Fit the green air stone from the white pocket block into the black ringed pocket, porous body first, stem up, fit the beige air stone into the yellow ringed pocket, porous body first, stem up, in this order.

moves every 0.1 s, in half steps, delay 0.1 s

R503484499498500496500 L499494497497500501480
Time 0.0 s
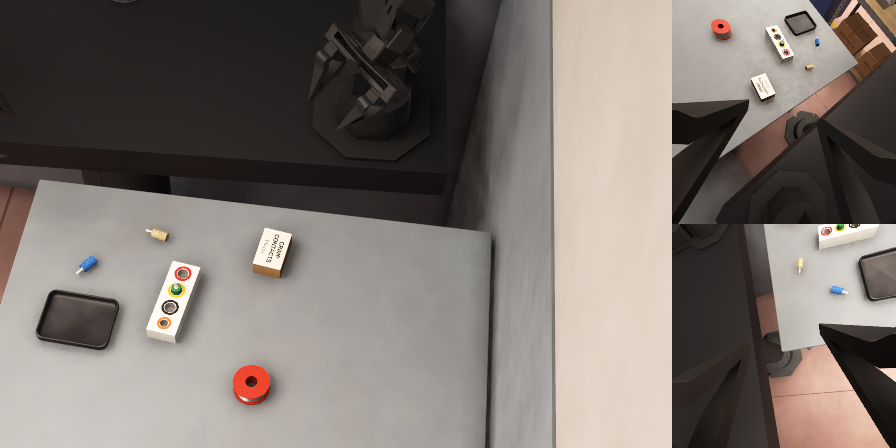C556 R400836511561578508499511401066 L518821515447578466443497582066

L490496490501506503500
L476500477502516504500
L456510461508528507500
L436522443511538509500
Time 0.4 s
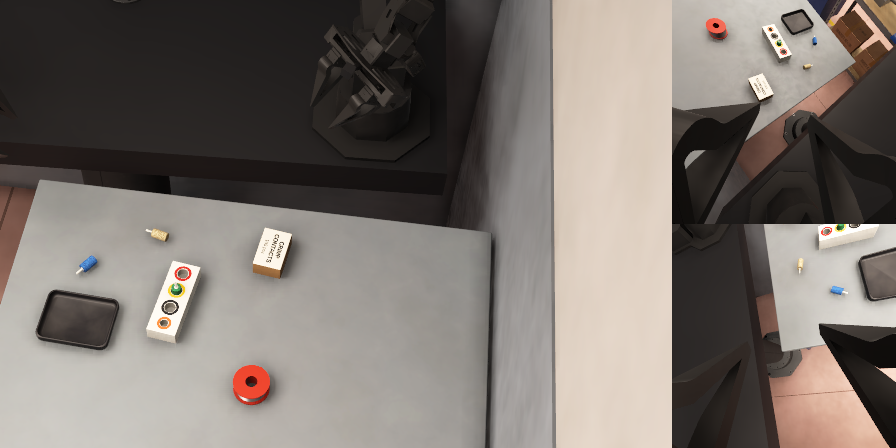C556 R400836511562578508499511401066 L516822514445578469447496585046

L420534431514544512500
L409542422514546512500
L403544419509546512500
L402544418506542513500
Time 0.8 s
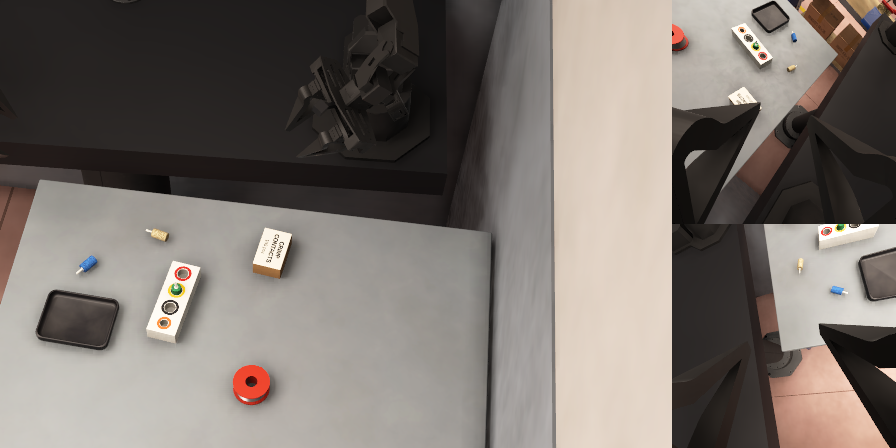C556 R400836511562578508499511401066 L505828504436576489468486594046

L401542415502538513500
L401540415497534512500
L399540414493532512500
L399542414488528514500
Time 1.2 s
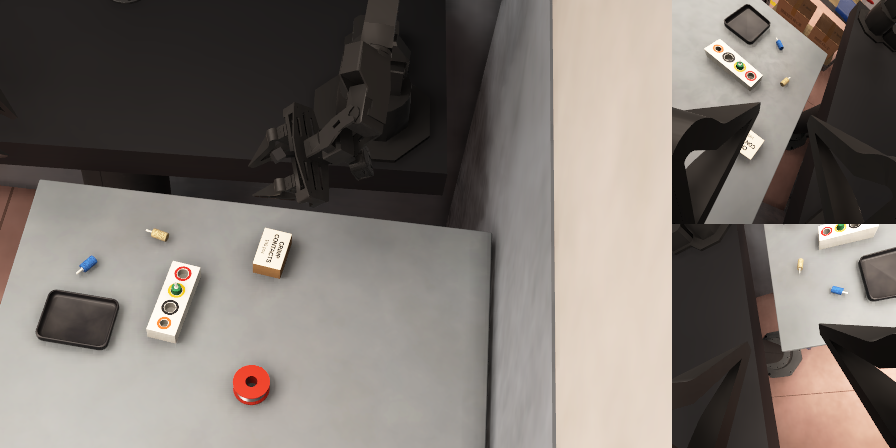C556 R400836511562578508499511401066 L491835492431572505490483598046

L398544413485526514500
L397544411482522515500
L398542413482520515500
L401540415479518516500
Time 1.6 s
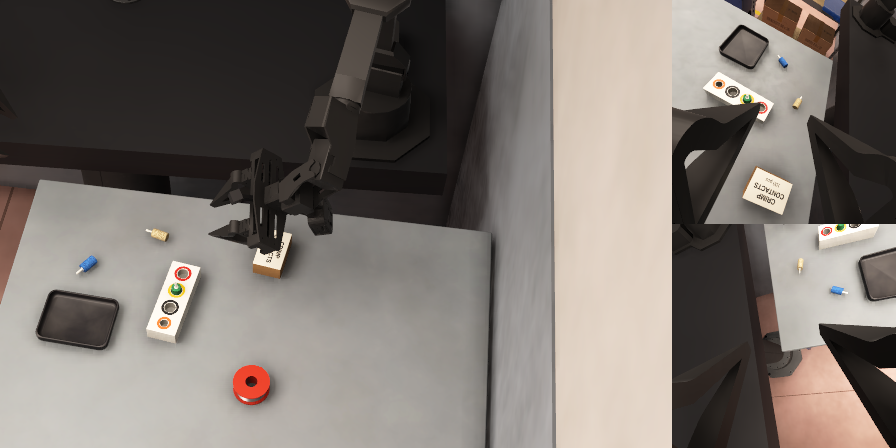C556 R400836511562578508499511401066 L476843479428568510505490599046

L413540427480516514500
L430544441484512512500
L453544461
L474544481
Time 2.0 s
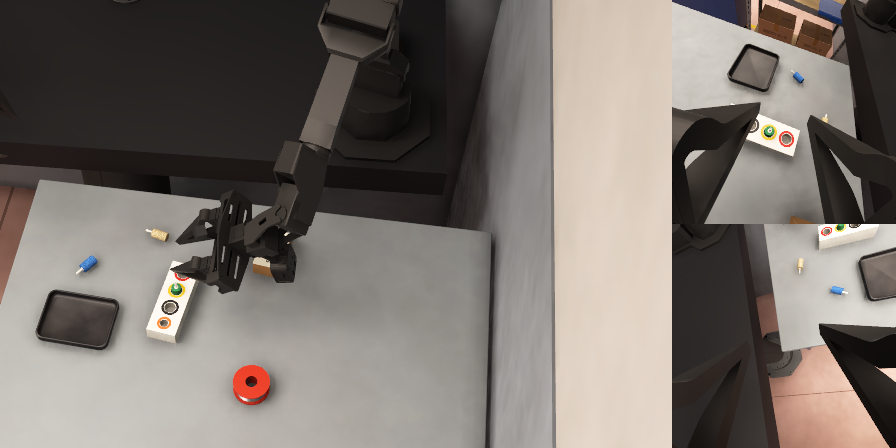C556 R400836511562578508499511401066 L464852469425565511514499599046

L488532493496500502500
L493516496
hold
hold
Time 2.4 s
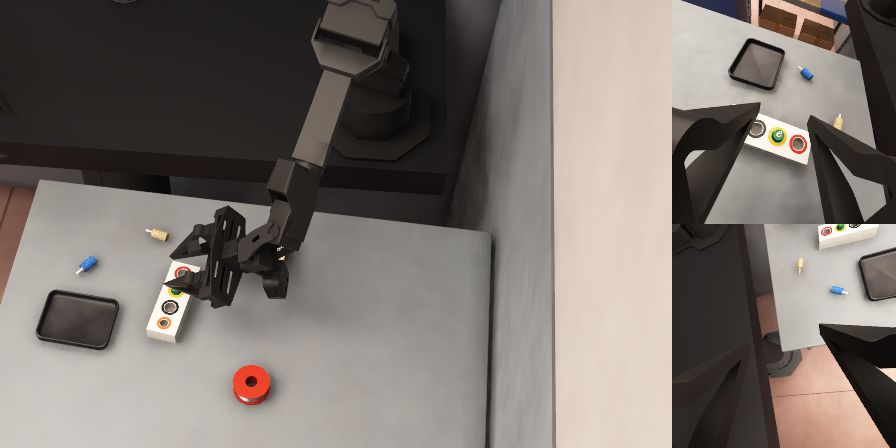C556 R400836511562578508499511401066 L462857468424564511514500599046

hold
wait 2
L500510500499502502484
L503526502498504499500
L507544504498504499500
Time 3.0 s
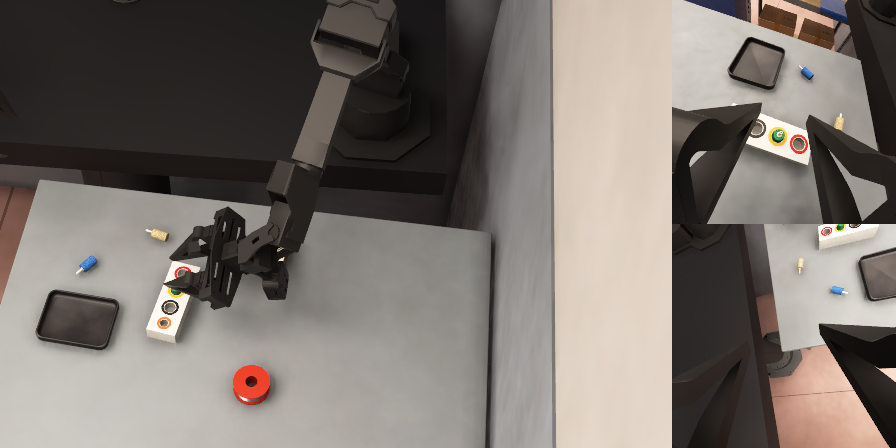C556 R400836511562578508499511401066 L462858468424564511515500599031

L508550502498504499500
L507548500
L504540498
L502530497
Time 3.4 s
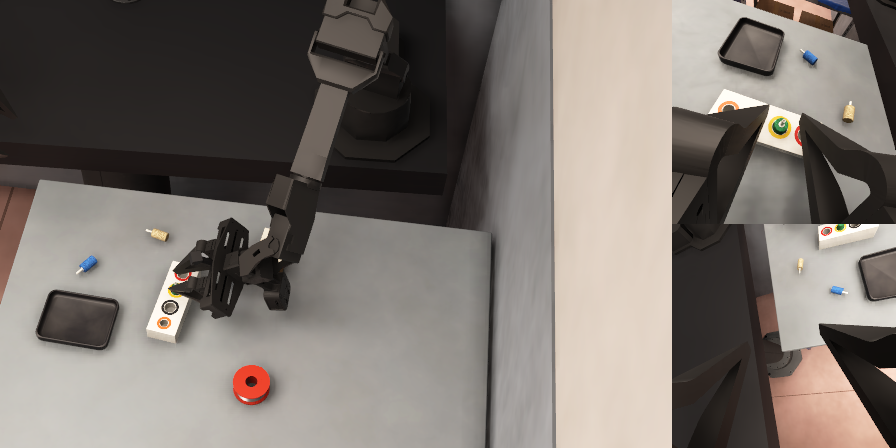C556 R400836511562578508499511401066 L463866469425565513518501598030

L499520497
L499512497
hold
hold
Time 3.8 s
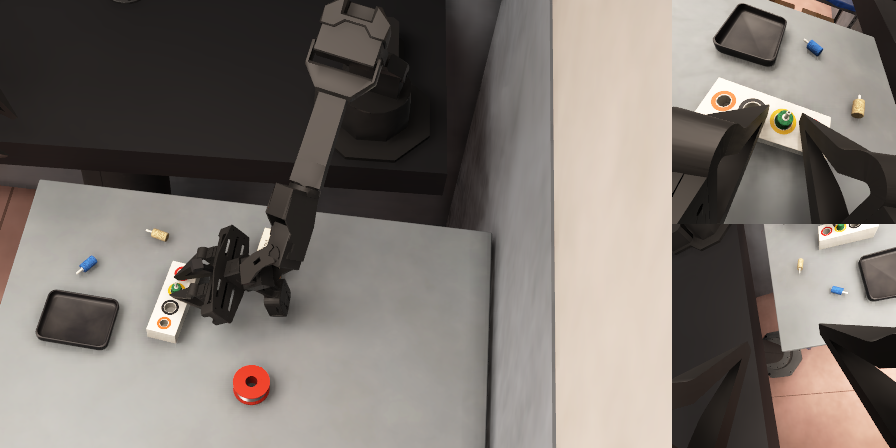C556 R400836511562578508499511401066 L463870469425565513518500598030

hold
hold
L499494497499498502480
hold
hold
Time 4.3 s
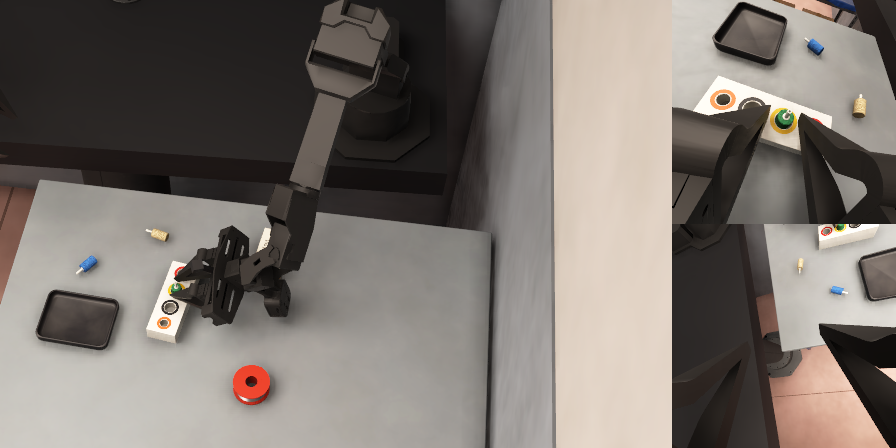C556 R400836511562578508499511401066 L463871469425565513518500598015

L499494497499500502494
hold
hold
L499494497499500502504
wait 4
L500464493494500503500
L499436490491498504500
L498422487
L496414484
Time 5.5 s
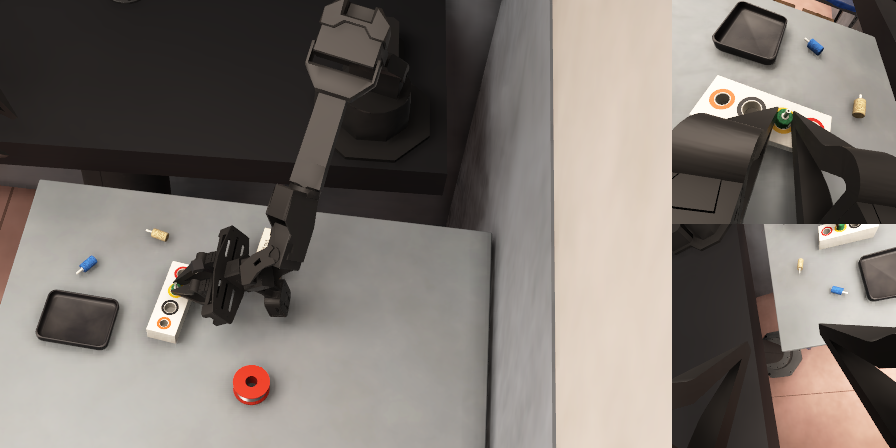C556 R400836511562578508499511401066 L463871469425565514518500598014

L492434470491500504500
L488460456494500503500
L488478449
L490498453
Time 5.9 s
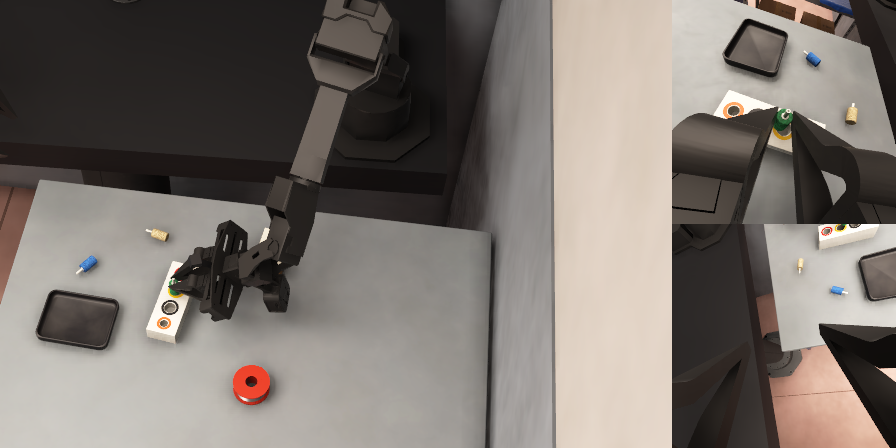C556 R400836511562578508499511401066 L462864466425565512517501599014

L494502466
hold
hold
hold
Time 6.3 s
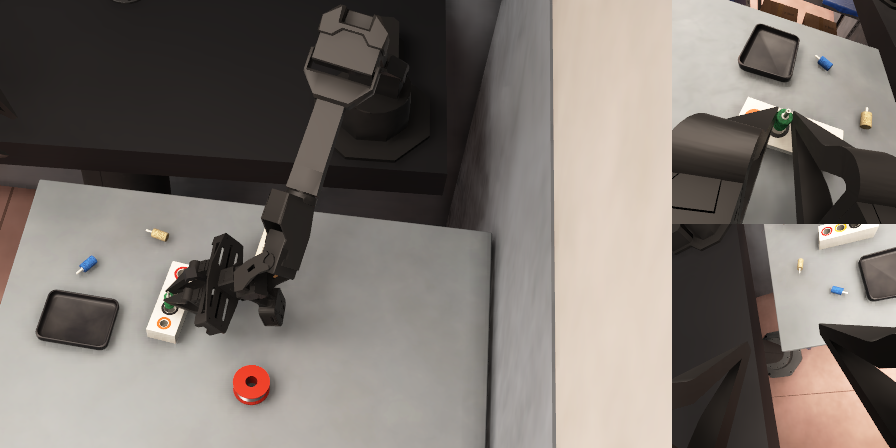C556 R400836511562578508499511401066 L461866462425565512517501599014

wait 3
L498490492500500500500
L498492492501498498500
L499500495
L499504497500500500500
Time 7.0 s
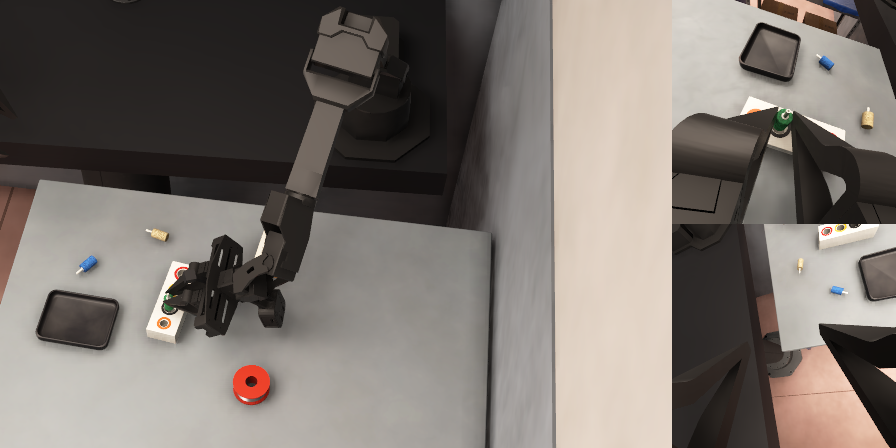C556 R400836511562578508499511401066 L461866461426566513517500599014

L498508496500500500500
L498508496
hold
hold
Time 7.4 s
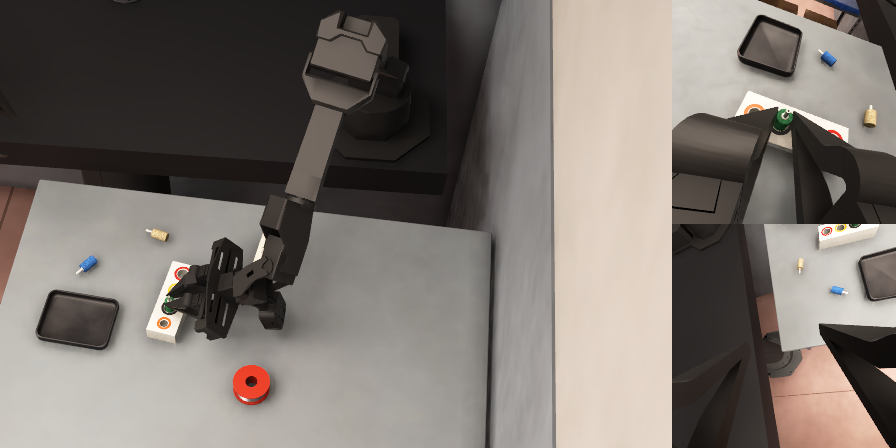C556 R400836511562578508499511401066 L461868461426566514517498599014

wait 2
L495496497
L496502500
L496508500
L497508501
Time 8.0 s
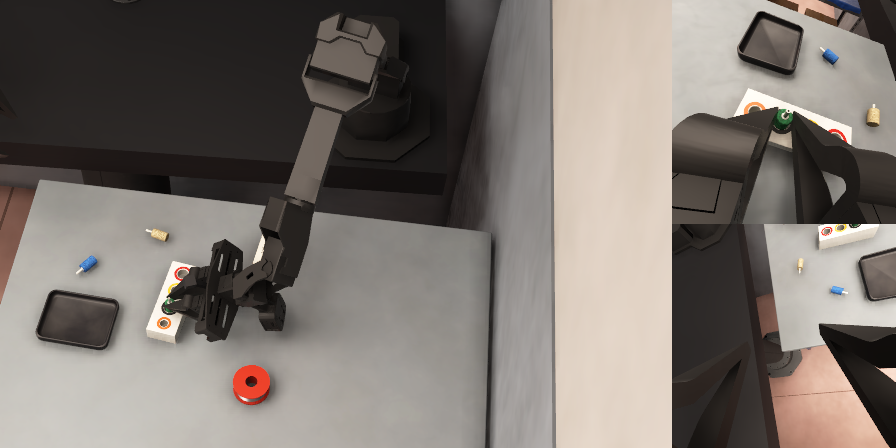C556 R400836511562578508499511401066 L461869461426566513517499599014

L497494498496500502500
L497478494
L497474494495498504500
L497474494495498504510
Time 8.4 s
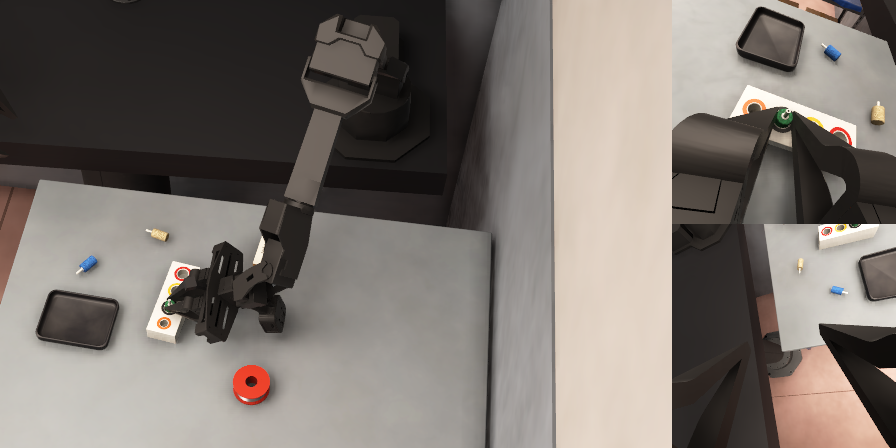C556 R400836511562578508499511401066 L461871461426566513517499599014

hold
hold
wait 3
L496444491492500502500
L493416492
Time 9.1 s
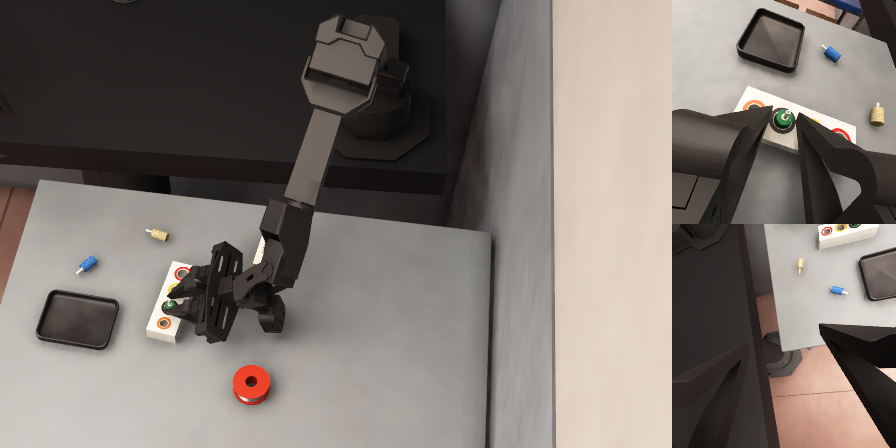C556 R400836511562578508499511401066 L461871461426566513517499599024

L488402505491510492500
L482400520490520481506
L479436541496532463500
L480472555500538447500
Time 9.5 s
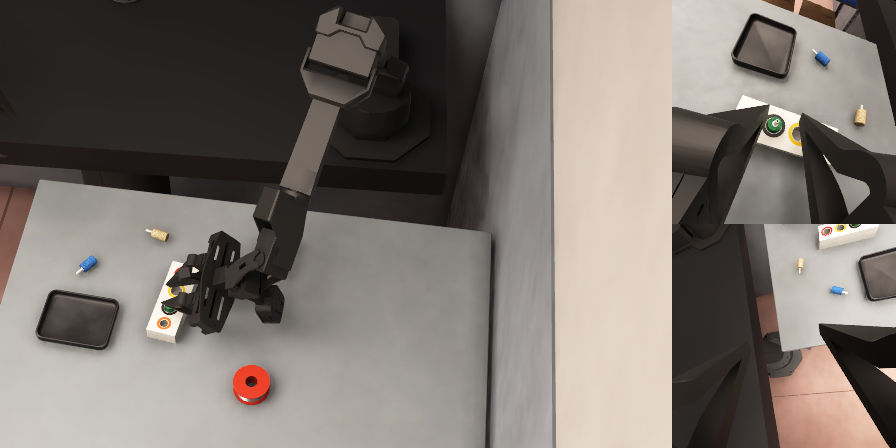C556 R400836511562578508499511401066 L461865463432571518521496598030

L483486562498540439500
L483492562493538432500
L485498558490532430500
L486496557485528427500
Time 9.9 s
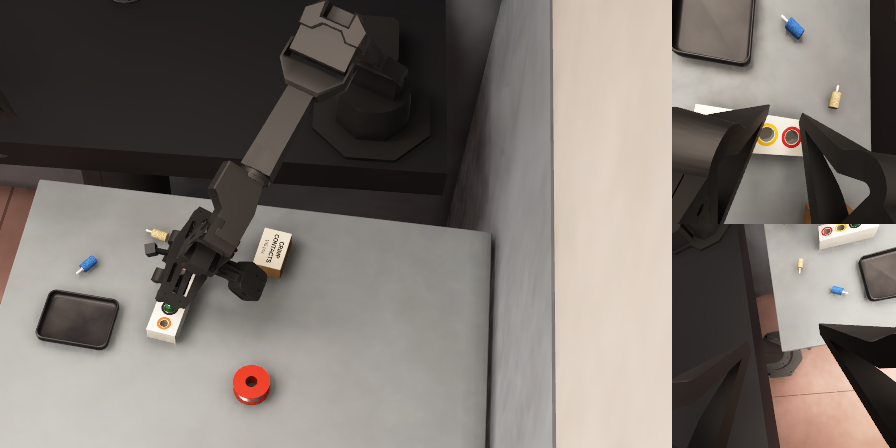C556 R400836511562578508499511401066 L459864473464589529536485592030

L486494552479524428500
L485492549473522427500
L484490548467518428500
L483488546464516431500
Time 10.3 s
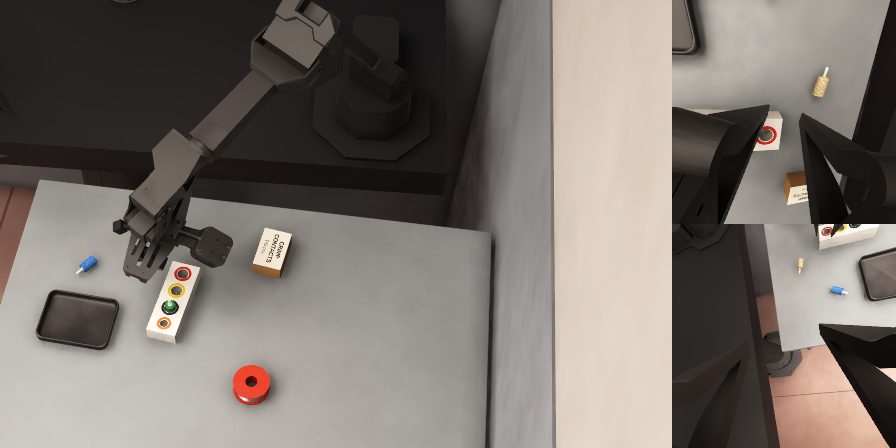C556 R400836511562578508499511401066 L458865482505597522540477589030

L483486546458512432500
L482486543455512435500
L482484543450510439500
L482484540450510443500
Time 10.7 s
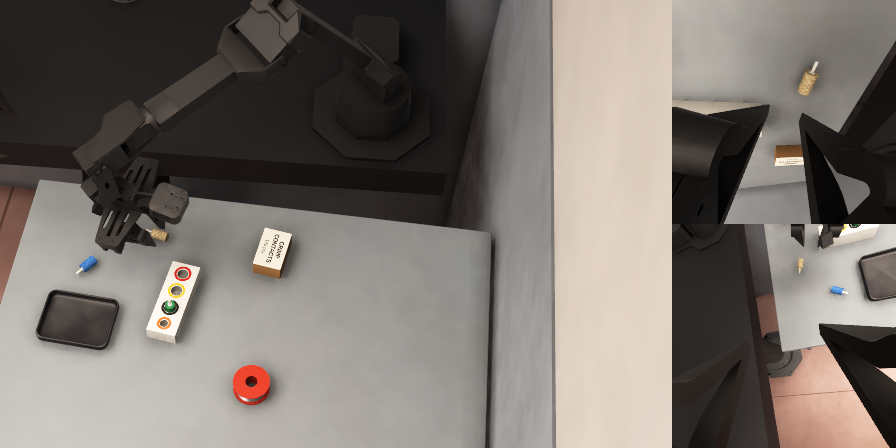C556 R400836511562578508499511401066 L456865489542591501537482591030

L482484536452508451500
L483490529456506461500
L489504519468506472500
L493516512479504484500
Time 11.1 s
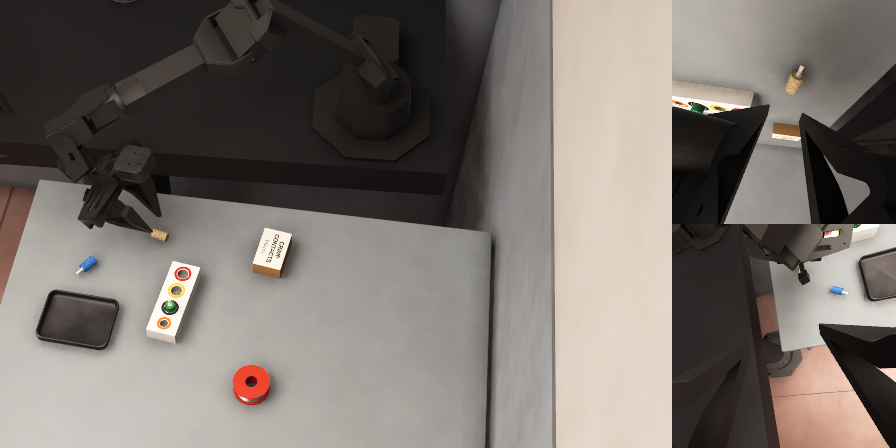C556 R400836511562578508499511401066 L454865494564574479537494593030

L497516505
L501508503
hold
hold
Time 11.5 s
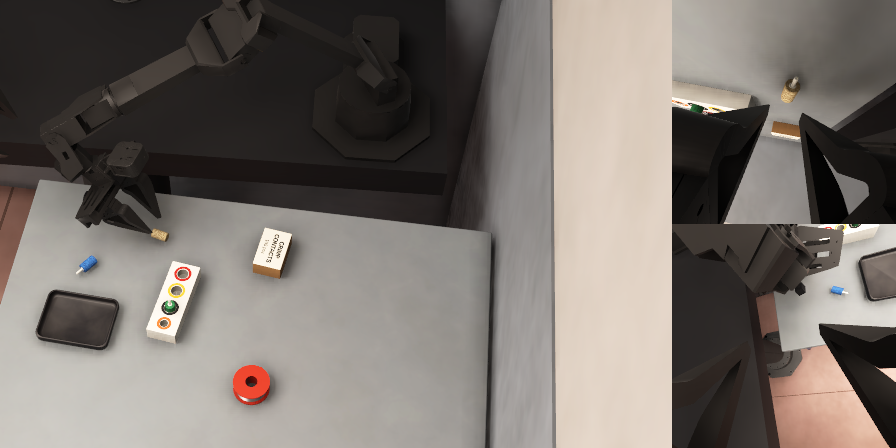C556 R400836511562578508499511401066 L454868496568569474538497592030

hold
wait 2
L498508499
L497524501
L496532502
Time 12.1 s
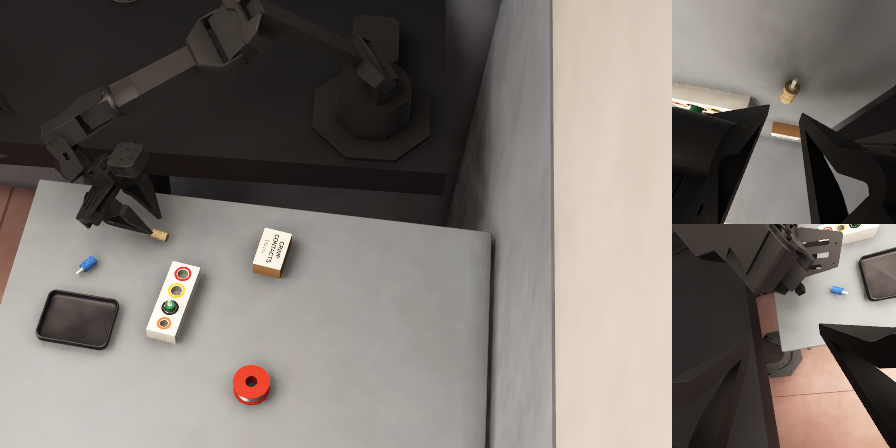C556 R400836511562578508499511401066 L454869496568569474538497592030

L496532502
L496526502
L496518502
hold
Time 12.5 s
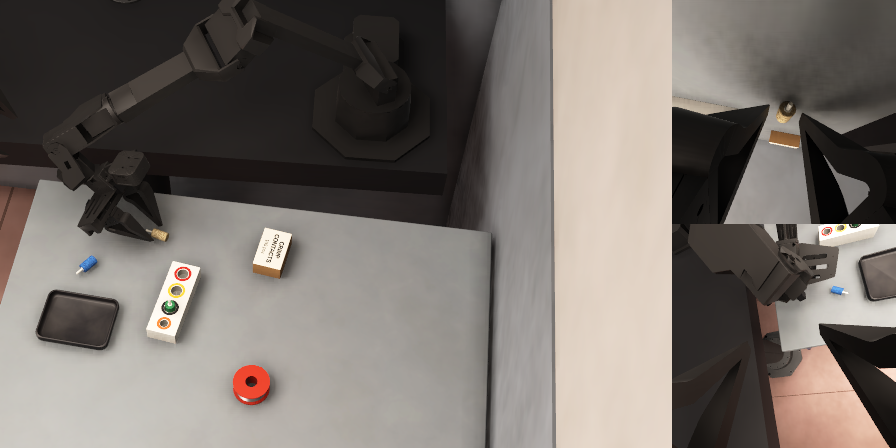C556 R400836511562578508499511401066 L454874496568569474538497592030

hold
hold
hold
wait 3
L499498502499502502480
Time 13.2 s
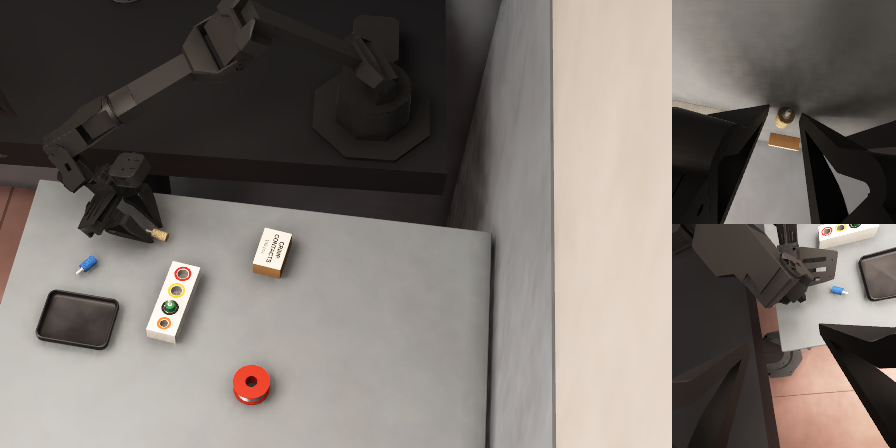C556 R400836511562578508499511401066 L454875496568569474538498592030

hold
hold
L499498502501500503494
hold
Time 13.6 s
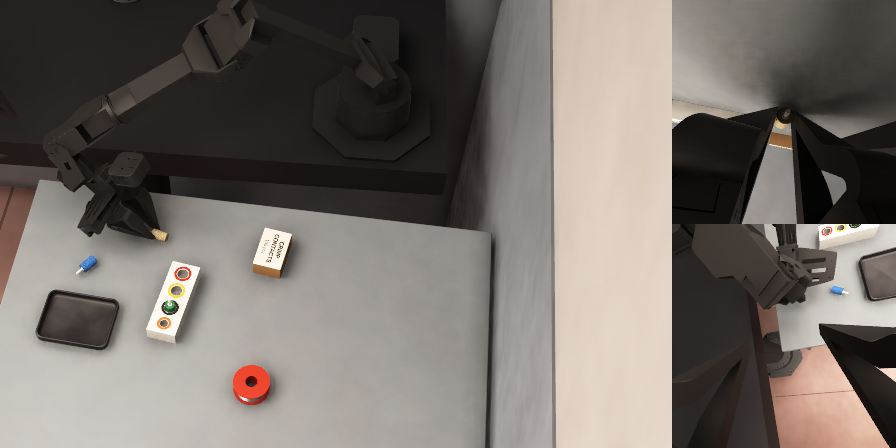C556 R400836511562578508499511401066 L454875496568568473539498592014

L499498502502500504504
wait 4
L494456499499500506500
L490420494497500512500
L496410486508498523500
L502408476518496538500
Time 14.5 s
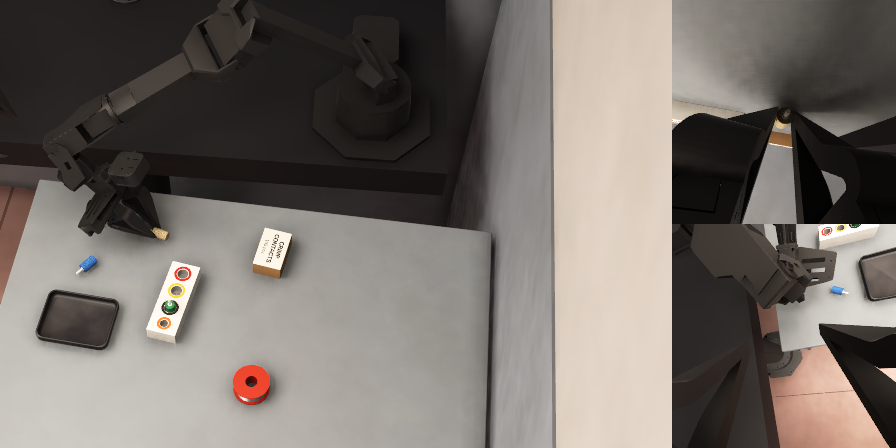C556 R400836511562578508499511401066 L454874496568568473539496592014

L508422466530494552500
L513440461537492560500
L514448460539490569500
L512452459536488574500
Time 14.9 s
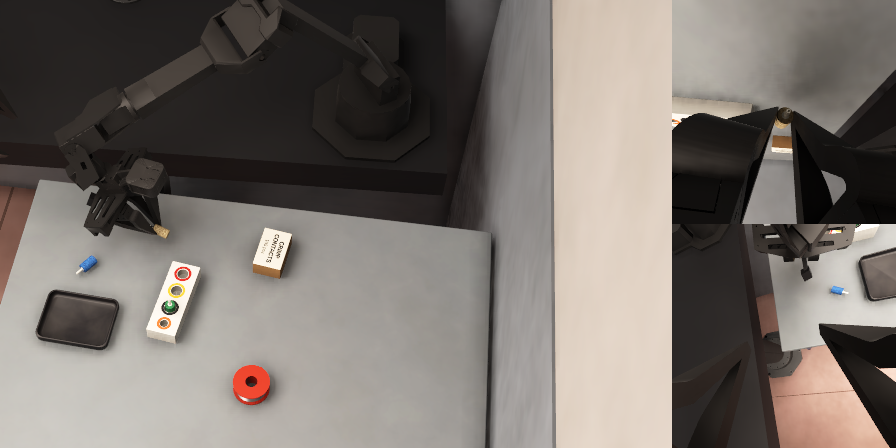C556 R400836511562578508499511401066 L456868492552585490539488591014

L511450458531486575500
L511450458527484578500
L512448456521482579500
L511446453516478581500
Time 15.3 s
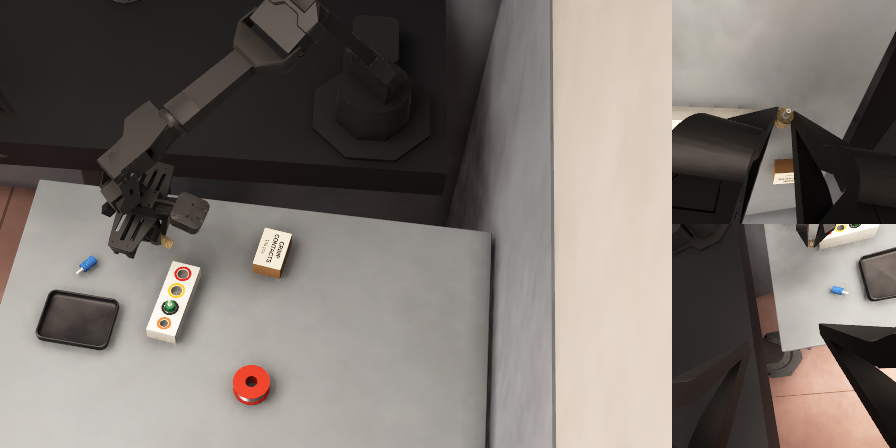C556 R400836511562578508499511401066 L458867487519598512538482591014

L510444450510474579500
L509444448504470578500
L510442446497466577500
L512440442494462575500
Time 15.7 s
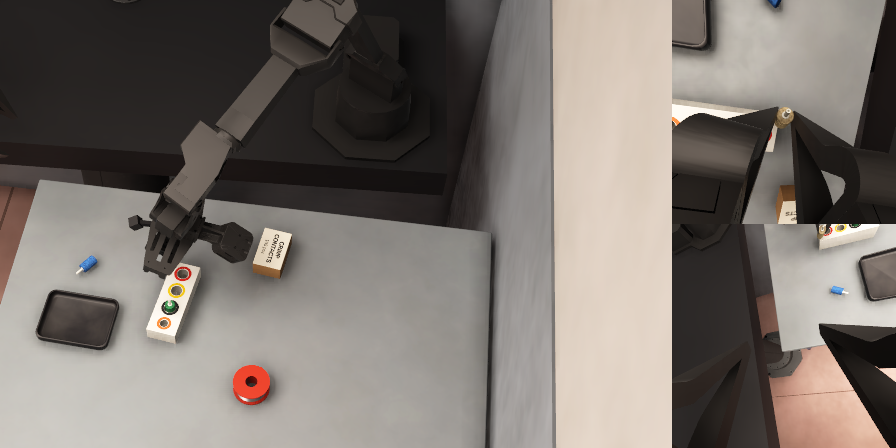C556 R400836511562578508499511401066 L460865481478595521532487594014

L513438441489458572500
L516440440485454565500
L518450445484456556500
L517466454485462542500
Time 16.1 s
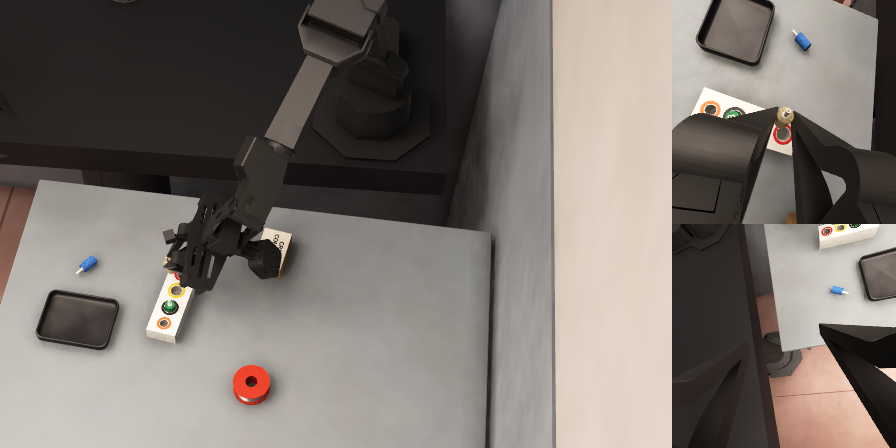C556 R400836511562578508499511401066 L462862473443581511515497599014

L511496469490474526500
L506520485496484514500
L501520494
hold
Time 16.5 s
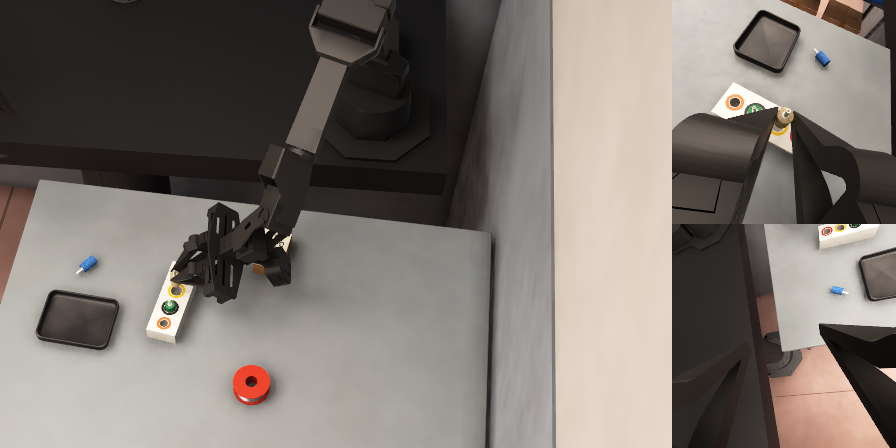C556 R400836511562578508499511401066 L463863469432573500502502600014

L502508497
hold
hold
hold
hold
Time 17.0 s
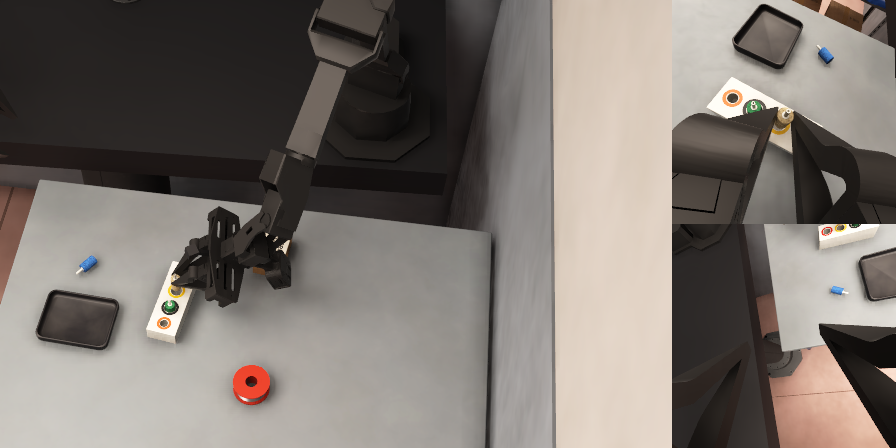C556 R400836511562578508499511401066 L463865469431573500501501600014

L499494490497498501500
L498494487496498502500
L500500488497498501500
L500508493
L501512494499498502500
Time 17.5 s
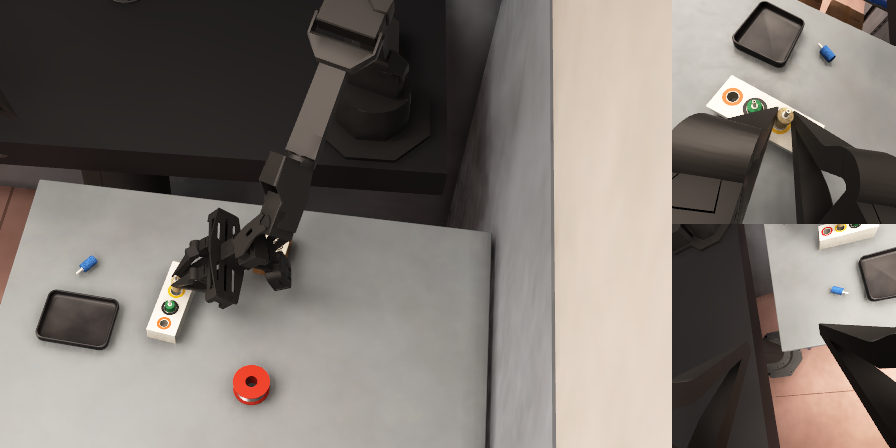C556 R400836511562578508499511401066 L463867469432573500501501600014

L500514496
hold
L500506496
L500500496
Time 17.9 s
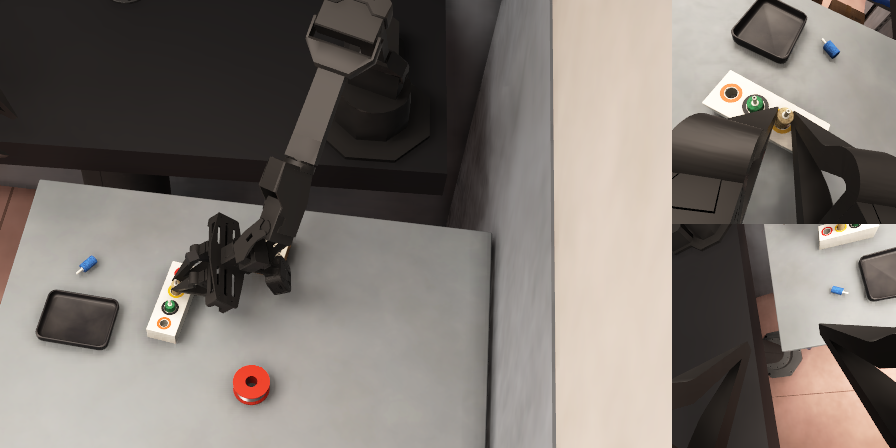C556 R400836511562578508499511401066 L463869469431573500501501600014

hold
hold
L502500497
L502506497
L502512497
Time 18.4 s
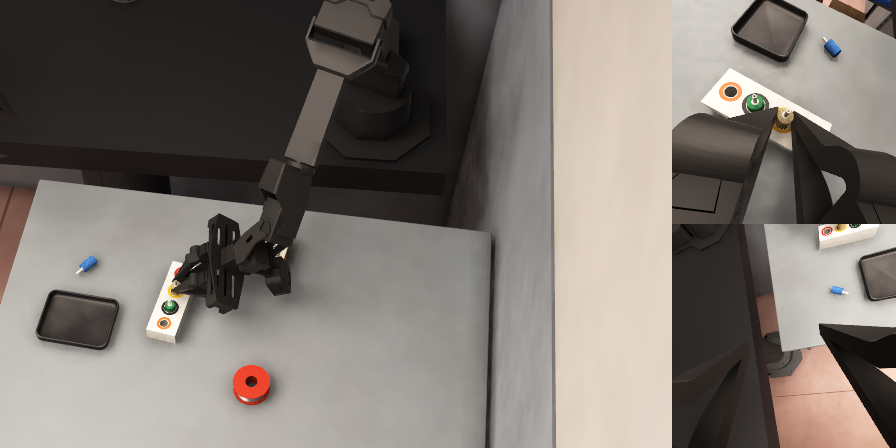C556 R400836511562578508499511401066 L463869469431573500501501600014

L501510498
L498496496497498501500
L496480495496498502500
L496478495
